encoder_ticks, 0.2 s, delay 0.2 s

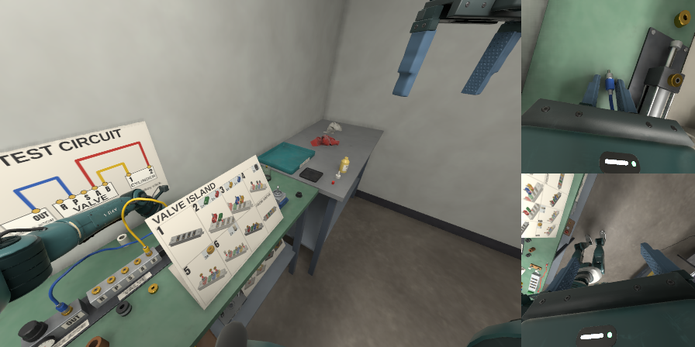R joints -11 139 39 85 -41 109 -154, 365 -311 1400, 0 0 -100, 0 -100 0, 110. L joints 68 30 -90 38 -70 49 -41, 652 269 867, 31 -35 -89, -62 -78 9, 28. Torso joints 488. Base. Camera 117 -12 1435, 83 -11 -55, -13 -99 0
1927,3630,2491,3019,1585,3285,299,110,2827,2387,1024,2483,1247,2606,1586,28,488,0,0,2048

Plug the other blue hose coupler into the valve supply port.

1927,3629,2490,3018,1585,3285,298,110,2824,2385,1027,2477,1250,2609,1582,0,487,0,0,2048
